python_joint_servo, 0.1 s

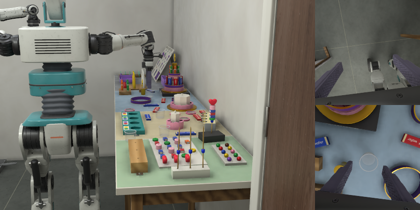R joints 95 54 -116 52 -74 75 -94, 537 -524 79, 0 0 -100, -100 1 0, 76. L joints 120 42 -95 105 -65 98 -115, 406 172 312, 0 0 -100, 0 -100 0, 128. Torso joints 374. Base. Camera -1892 -262 556, 96 -13 -24, -13 -99 0
right.servo_j([1.667, 0.939, -2.026, 0.907, -1.286, 1.311, -1.648])
right.gripper.move(0.076)
left.servo_j([2.091, 0.725, -1.660, 1.841, -1.126, 1.713, -2.009])
left.gripper.move(0.128)
torso.move(0.374)
base.move(0.000, 0.000, 0.000)

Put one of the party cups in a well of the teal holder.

right.servo_j([1.645, 0.945, -2.025, 0.902, -1.287, 1.290, -1.658])
